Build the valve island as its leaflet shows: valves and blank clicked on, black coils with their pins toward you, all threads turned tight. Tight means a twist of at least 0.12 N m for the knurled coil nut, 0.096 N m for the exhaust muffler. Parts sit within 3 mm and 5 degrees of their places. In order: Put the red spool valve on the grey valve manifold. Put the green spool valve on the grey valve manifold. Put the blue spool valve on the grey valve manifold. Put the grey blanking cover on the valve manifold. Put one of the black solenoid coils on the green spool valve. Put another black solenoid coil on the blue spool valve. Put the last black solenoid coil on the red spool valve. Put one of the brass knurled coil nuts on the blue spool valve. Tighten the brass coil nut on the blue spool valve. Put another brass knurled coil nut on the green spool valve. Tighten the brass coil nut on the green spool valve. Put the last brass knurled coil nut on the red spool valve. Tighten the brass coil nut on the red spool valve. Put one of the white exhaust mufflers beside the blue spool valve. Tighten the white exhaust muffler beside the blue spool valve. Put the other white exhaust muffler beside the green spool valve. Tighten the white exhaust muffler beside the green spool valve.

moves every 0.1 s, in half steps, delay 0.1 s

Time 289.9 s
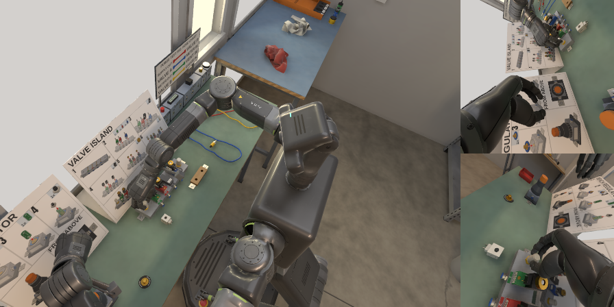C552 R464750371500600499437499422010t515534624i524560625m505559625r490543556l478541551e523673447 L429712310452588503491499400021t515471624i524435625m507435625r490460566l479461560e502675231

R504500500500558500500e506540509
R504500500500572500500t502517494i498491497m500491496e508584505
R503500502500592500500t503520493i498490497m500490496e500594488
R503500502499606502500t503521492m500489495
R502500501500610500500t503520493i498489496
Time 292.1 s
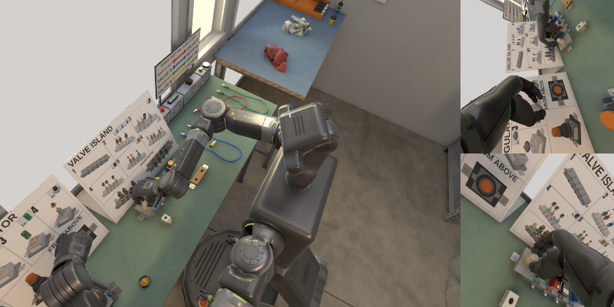C552 R464749371499600500408499538021t515529625i525565626m506564625r490543556l478541551e518693435 L429712310452588503491499400021t515471624i524435625m507435625r490460566l479461560e502675231

R503498502498496499500r500498507l501498506
R501498503497482493500l500499503
R498500503496464483500r500500504l500500503
R494500501497438472500r500500502l500500502e506476523
R496502500499416461500r500500502l501499502e500462514
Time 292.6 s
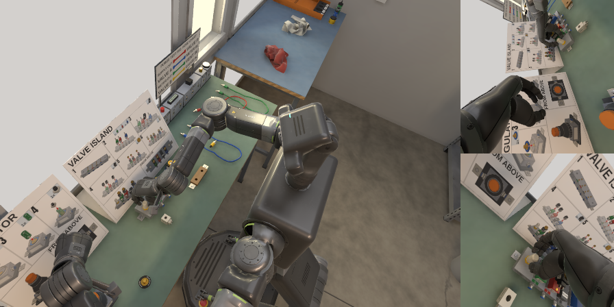C552 R464749371507600499403507522021t515529625i524565626m506565625r490541564l478540557e520691438 L429712310452588503491499400021t515471624i524435625m507435625r490460566l479461560e502675231

R494500498502404461500r500500502l501499502
R495500497506402466500
R499498494507398478500r500500501
R504496493504394491500
R508498495501390498500e493506481
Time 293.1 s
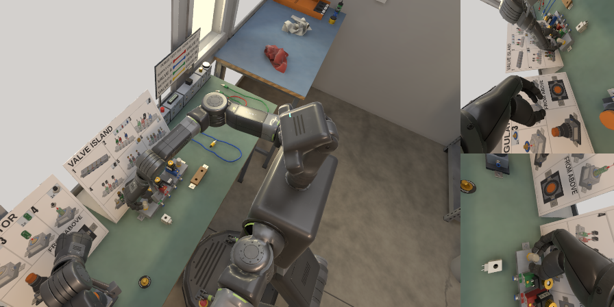C552 R463750370526594522428535439021t515529625i524565626m506565625r490540566l479539559e518687435 L428712310452588503491499400021t515471624i524435625m507435625r490460566l479461560e502675231

R508498498500388500500e493506478
R507498500500388500500
R507498500500390500500
R507498500499390502500
R508498503499390502500e488500466
